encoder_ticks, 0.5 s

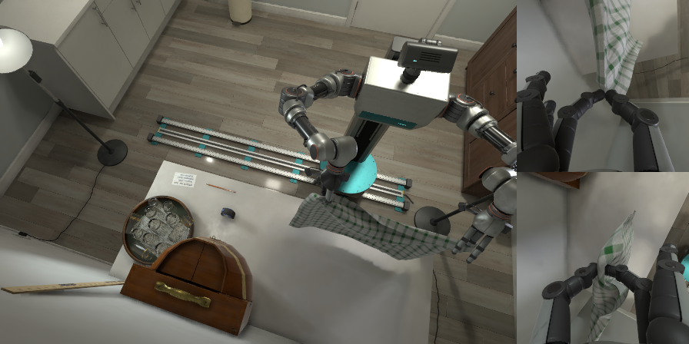R joints 117 33 -89 68 -89 93 20, 684 -225 1252, 43 0 -90, -87 -25 -41, 0, tips 0 -13 143, 23 84 143, 0 4 141, -23 85 143. L joints 109 39 -76 90 85 -100 25, 690 281 1256, 42 0 -91, -82 43 -38, 0, tips 0 12 146, 23 -78 145, 0 -4 148, -23 -78 145. Torso joints 672. Base. Camera 1069 -324 2272, -37 -15 -92, -31 95 -3
3381,2427,1039,2817,1032,3102,2271,0,0,-13,143,23,84,143,0,4,141,-23,85,143,3289,2490,1183,3076,3018,907,2333,0,0,12,146,23,-78,145,0,-4,148,-23,-78,145,672,0,0,2048

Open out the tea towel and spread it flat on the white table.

3375,2432,1036,2829,1030,3094,2277,0,0,9,131,23,89,139,0,-21,126,-23,89,140,3281,2495,1181,3086,3014,914,2337,0,0,-5,138,23,-77,145,0,18,135,-23,-77,145,721,0,0,2048
